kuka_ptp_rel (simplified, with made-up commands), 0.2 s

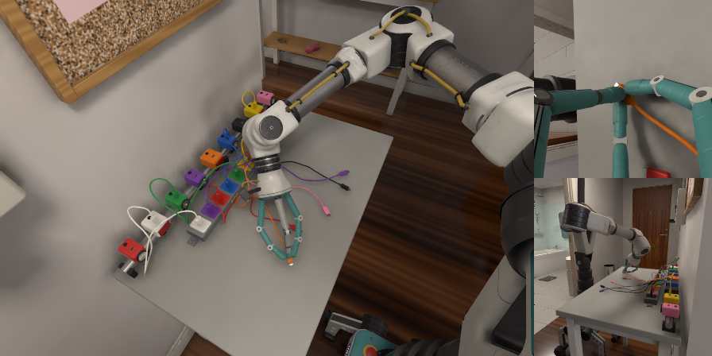R joints 98 50 -106 114 133 -65 94, 391 -59 28, -50 53 -69, 47 -50 -73, 5, tips 0 -4 196, 10 2 198, -11 3 198. Torso joints 280. Base. Camera 277 201 681, 32 -53 -79, -88 -47 -4

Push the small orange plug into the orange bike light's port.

PTP_REL {A1 0.52, A2 -0.36, A3 -0.12, A4 -0.30, A5 0.51, A6 -0.10, A7 0.01}
GRIP(0.1)
SET_thumb({thumb_x 0.0, thumb_y 1.2, thumb_z -0.2})
